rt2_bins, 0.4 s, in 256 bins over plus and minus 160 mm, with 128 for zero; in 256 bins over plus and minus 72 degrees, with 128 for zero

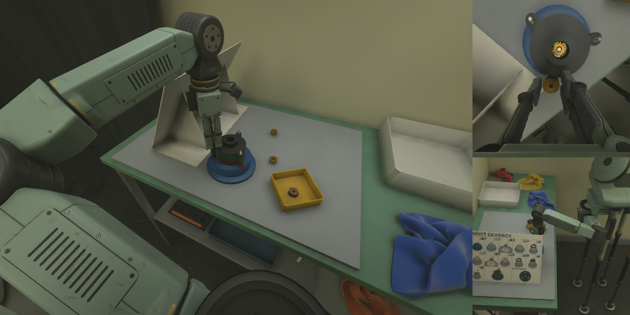R 602 217 129, 0 0 -100, -81 -58 0, 31. Base. Head 18 45. Camera 233 25 459, 67 22 -71, 31 -95 0

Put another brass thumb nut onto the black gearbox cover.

0 128 128 128 128 128 157 211 128 128 128 128 128
